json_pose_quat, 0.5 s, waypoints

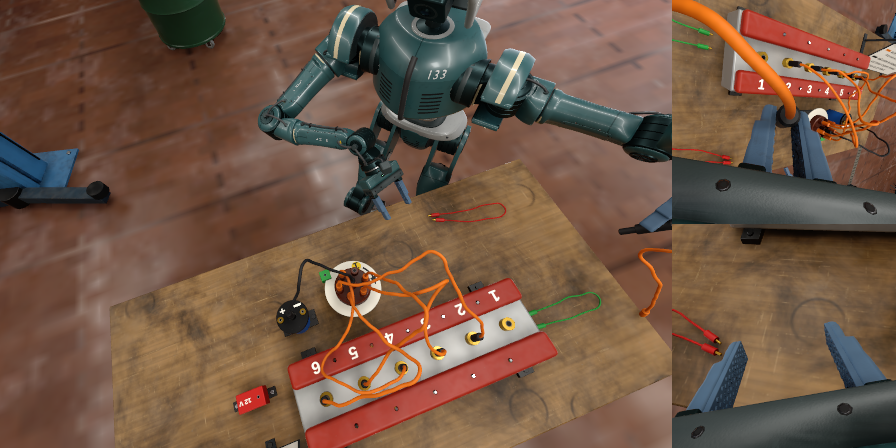R 361 100 921, 30 71 -64, 94 -34 7, 70. L 351 516 1222, 58 -18 -79, 61 -56 57, 15. Base. Camera 784 215 1711, -34 -27 -90, -51 86 -7
{"right": {"position": [0.361, 0.100, 0.921], "rotation": [0.221, -0.732, -0.531, -0.366], "gripper": 0.070}, "left": {"position": [0.351, 0.516, 1.222], "rotation": [0.218, 0.851, 0.416, 0.235], "gripper": 0.015}, "base": [0.000, 0.000, 0.000]}

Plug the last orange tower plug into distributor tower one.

{"left": {"position": [0.328, 0.373, 1.236], "rotation": [0.085, 0.942, 0.159, 0.283], "gripper": 0.000}}
